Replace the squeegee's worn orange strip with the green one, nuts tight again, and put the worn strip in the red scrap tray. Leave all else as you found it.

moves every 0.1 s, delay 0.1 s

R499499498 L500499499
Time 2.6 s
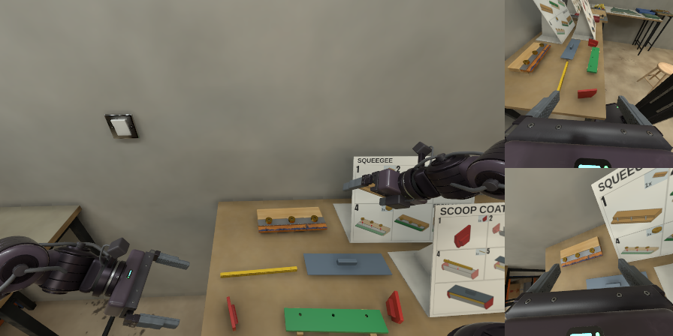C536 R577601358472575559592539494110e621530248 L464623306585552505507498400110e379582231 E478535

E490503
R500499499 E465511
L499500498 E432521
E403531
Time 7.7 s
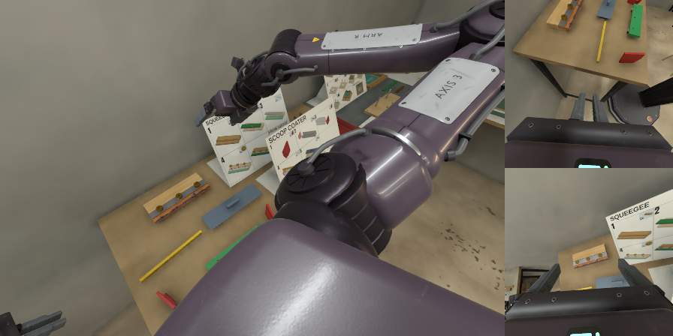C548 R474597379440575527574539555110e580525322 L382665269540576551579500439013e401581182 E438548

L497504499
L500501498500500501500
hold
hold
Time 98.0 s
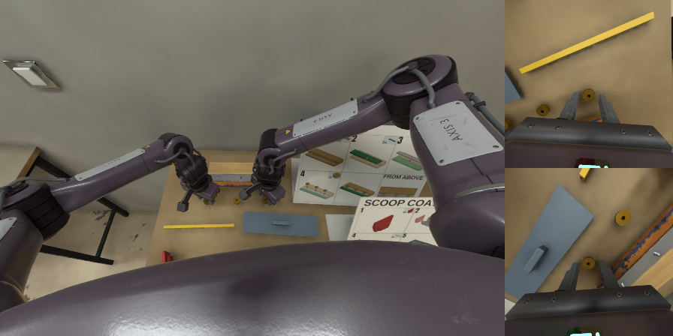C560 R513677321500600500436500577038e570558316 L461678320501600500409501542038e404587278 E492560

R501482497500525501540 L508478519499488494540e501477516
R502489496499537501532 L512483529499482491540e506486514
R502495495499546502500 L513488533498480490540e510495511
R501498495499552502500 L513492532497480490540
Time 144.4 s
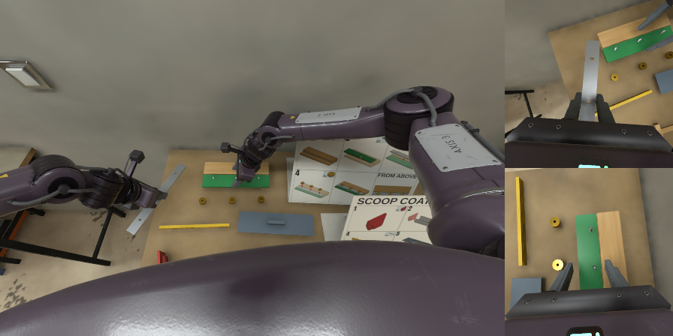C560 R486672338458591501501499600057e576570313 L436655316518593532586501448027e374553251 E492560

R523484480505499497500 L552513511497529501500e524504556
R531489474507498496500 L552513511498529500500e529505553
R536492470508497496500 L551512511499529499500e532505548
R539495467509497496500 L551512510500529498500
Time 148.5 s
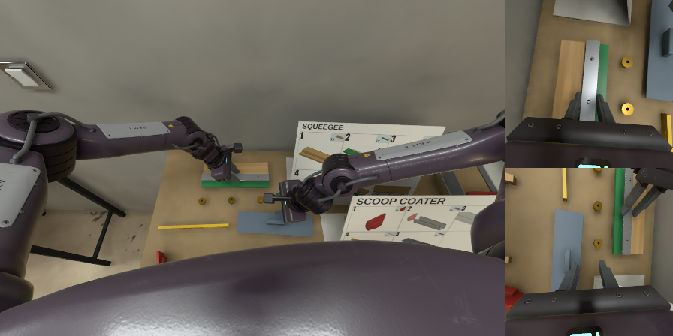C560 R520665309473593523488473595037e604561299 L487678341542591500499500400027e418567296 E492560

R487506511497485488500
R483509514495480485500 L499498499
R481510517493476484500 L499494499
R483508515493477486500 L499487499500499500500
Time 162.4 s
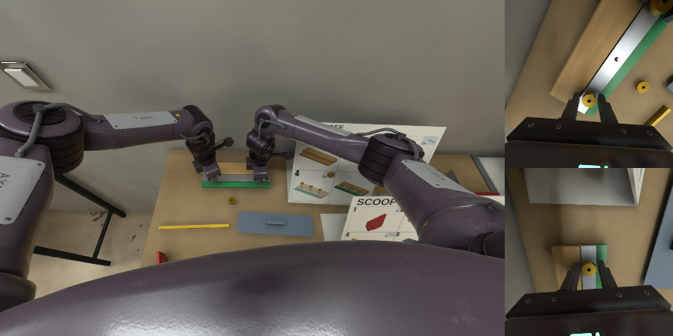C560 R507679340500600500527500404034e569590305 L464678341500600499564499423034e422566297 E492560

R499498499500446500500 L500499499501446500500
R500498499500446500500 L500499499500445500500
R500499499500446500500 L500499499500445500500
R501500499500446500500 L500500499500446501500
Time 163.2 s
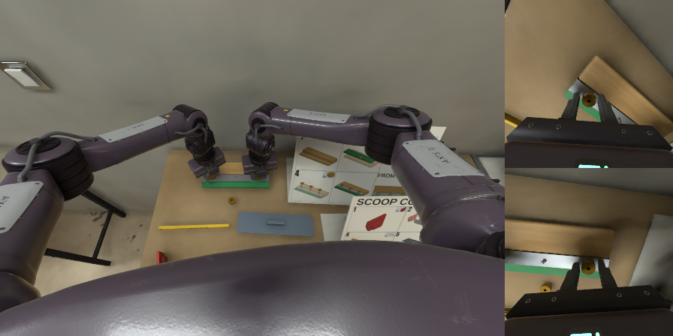C560 R507678340500600500593500537034e568578311 L464678341500600500570500572034e418579291 E492560

R500499499500446500500 L500499499500446500500
R501499499500446500500 L500499499500445500500
R500499499500445500500 L500500498500445500500e503509496
R500498499500445501500 L500500498500446500500
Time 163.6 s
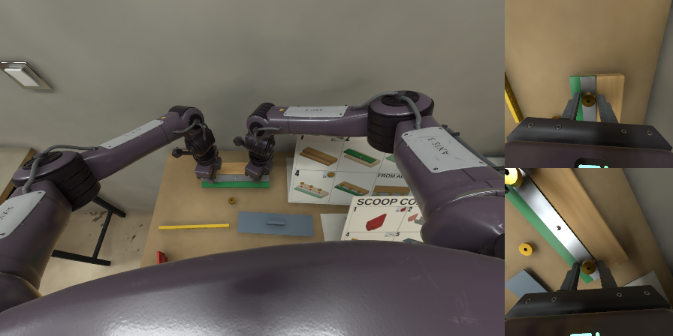C560 R507678341500600500534500594034e566572314 L464678341500600500493500600034e418585288 E492560

R500498499500446500500 L500499499500446500500
R500499499500446500500 L500499499500446500500
R500499499500448500479 L500499498500448500479
R501499499500460500500 L501499498500460500500
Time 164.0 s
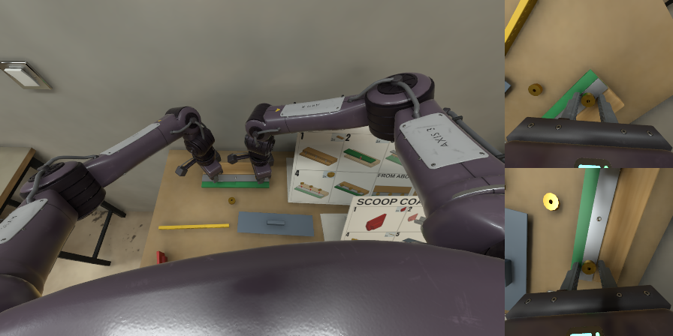C560 R507678341500600500455500589034e563565316 L464678341500600500422500563034e419590285 E492560

R500499498500475500500 L501499499500475500500
R500499498500488500500 L500499499500488500500
L500499499500496500500
hold
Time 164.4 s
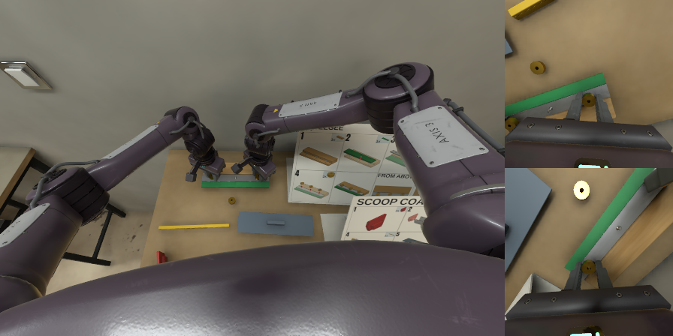C560 R507678340500600500435500576025e562563316 L464678341500600500410501543023e420591284 E492560

R501499499500500500500
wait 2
R501500499500520500500 L500499499500521501500
R501500499500541500500 L500499499500541501500
R501500499500551500500 L500499499500550500500
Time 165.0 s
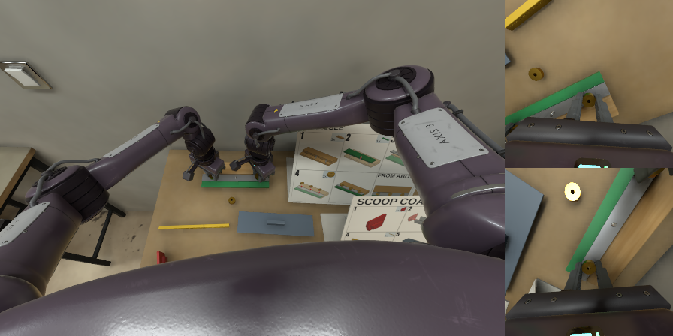C560 R507678341500600500460500592024e563566316 L465678341500600500427500568023e420589286 E492560

R501500499500554500500 L500499499500553500500
R501500499500554500500 L500499499501554500500e500486509
R501500499500554500500 L500499498501555500500
R500500499500554500500 L500499498500555500500
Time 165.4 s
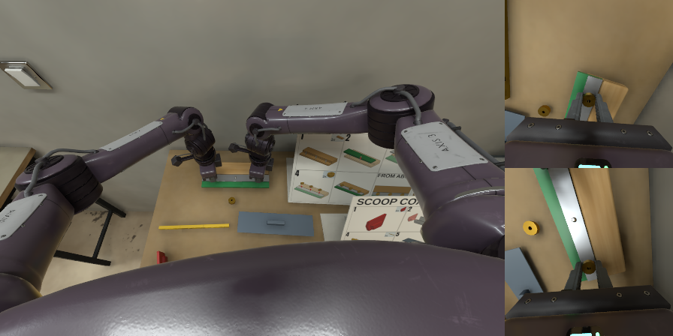C560 R507678340500600500541500591024e566573313 L464678341500600500501500600023e419584289 E492560

R501500499500555500500 L500499498500554500500
R501500499500555500500 L500499498500554500500
R501500499500554500500 L500499498500555500500
R501500499501554500500 L500499498500554500500
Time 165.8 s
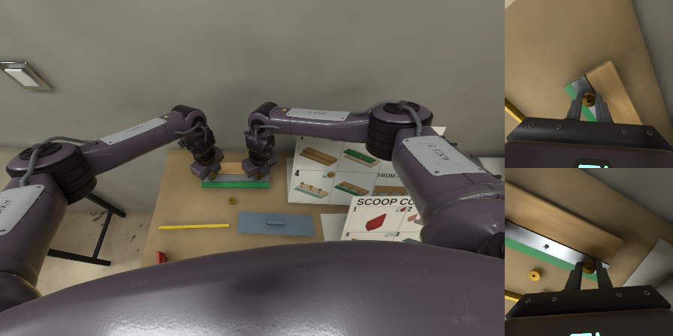C560 R507678340500600500595500531024e568579310 L465678341500600500575500566023e419579292 E492560

R501500499500555500500 L500499498500554500500
R501500499500555500500 L499499498500555500500
R501500499500554500500 L499499498500555500500e506484509
R501500499500554500500 L499499499500554500500
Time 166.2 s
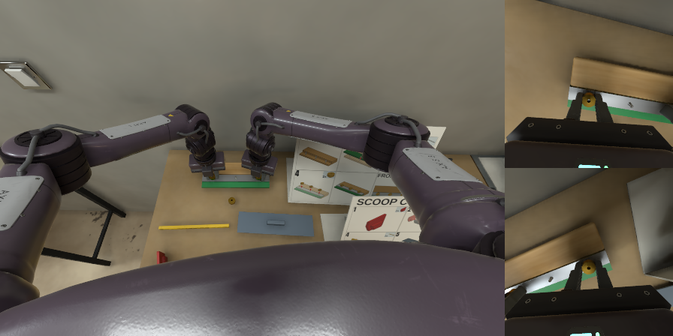C560 R507678340500600500586500450024e569585307 L465678341500600500599500489023e420572295 E492560

R501500499500554500500 L499499499500554500500
R501500499500555500500e497508495 L499499499500554500500
R501500499500555500500 L499499499500554500500
R501500499500554499500 L498499499500555500500
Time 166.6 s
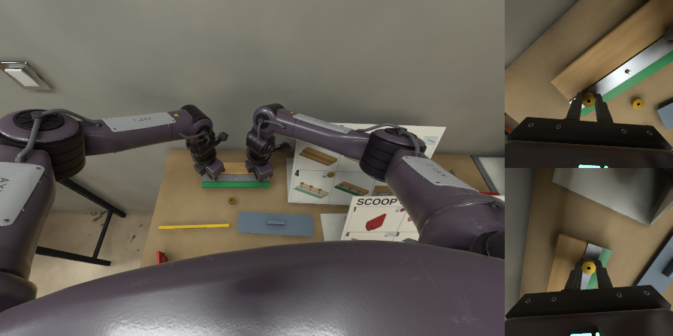C560 R507678341499600500520500402024e569590304 L465679341500600500559500419023e422566297 E492560

R501500498500554499500 L498499499500555500500
R501500498500554500500 L498499499500554500500
R501500498500552500500 L498499499500552500500
R501500499500540500500 L498499499500540500500
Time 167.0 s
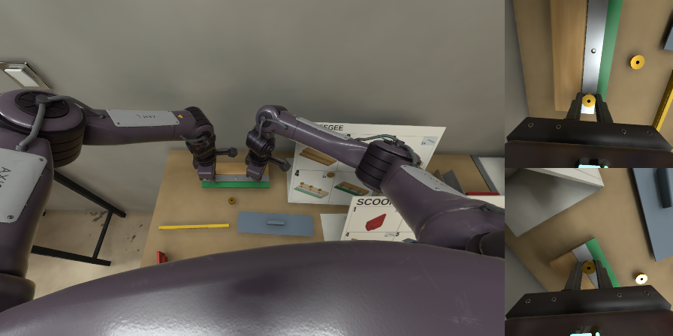C560 R507678341500600500442500418024e568595301 L465679341500600500480500402023e426560300 E492560

R501500499500526500510 L498499499501525501511
R501500498500513500500 L498499499501512501500
L498499500500504500500
hold
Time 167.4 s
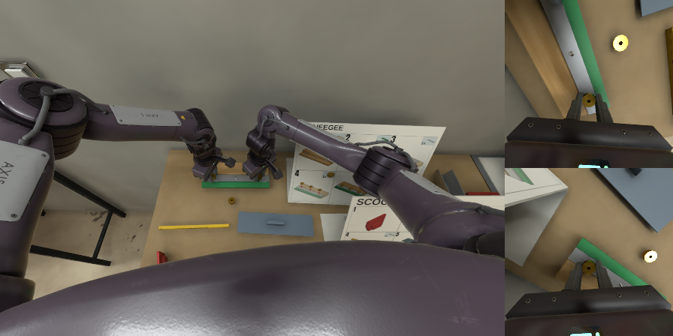C560 R507679340500600500424500435033e568596300 L464679341500600500457500410023e427558300 E492560

R500499499
R499498499
R499498499500496500500 L501499498500496500500
R499499499500479500500 L501499498500479500500
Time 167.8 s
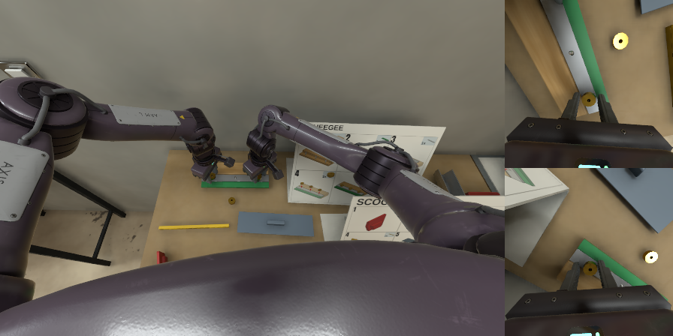C560 R507678341500600500426500433034e568596300 L464679341500600500459500409034e427558300 E492560

R500499499500461500500 L500499499500461500500
R500499499500451500500 L500500499500451500500
R500499499500447500500 L500499499500447500500
R500499499500446500500 L500499498500446500500
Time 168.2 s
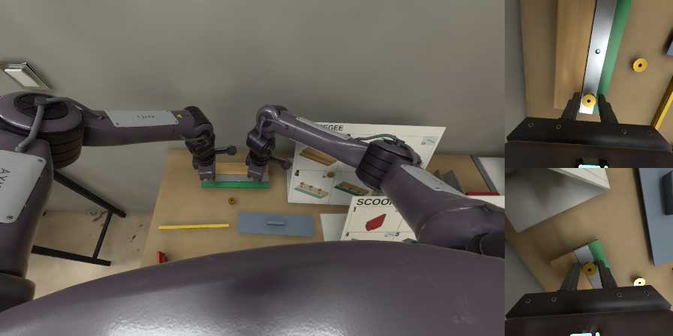C560 R507679341500600500486500401034e569592303 L465679341500600500527499404034e423564298 E492560

R500499498500446500500 L499499498500446501500
R499498498501446500500 L500499499500446501500
R500498499501445500500 L500499499500446500500
R501499499500445500500 L500500498500446500500
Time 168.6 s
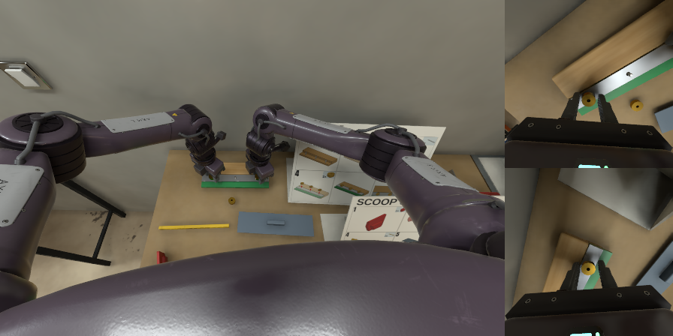C560 R507678340500600500564500423034e569587306 L464678341500600499590500456034e420570295 E492560

R500499499500446500500e496485510 L500500499500446500500
R500499499500446500500 L500499499501445500500
R500499499500446500500 L500499499501445501500
R500499499500446500500 L500499498500446500500
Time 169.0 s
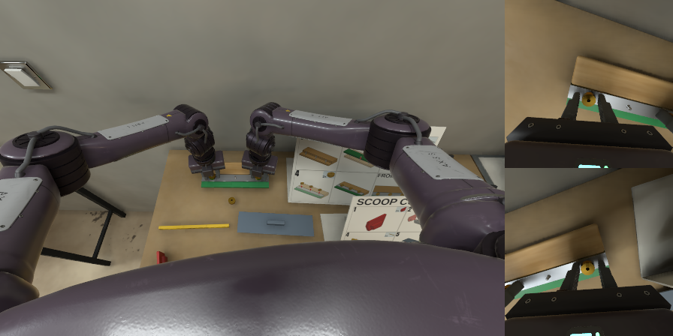C560 R507678340500600500600500496034e569581309 L464678341500600500593500538034e418577292 E492560

R500499499500446500500 L500499498500446500500e503510497
R500499499500445500500 L500500499500446500500
R500499499500445500500 L501499499500446500500
R500499499500446500500 L500499499500446500500
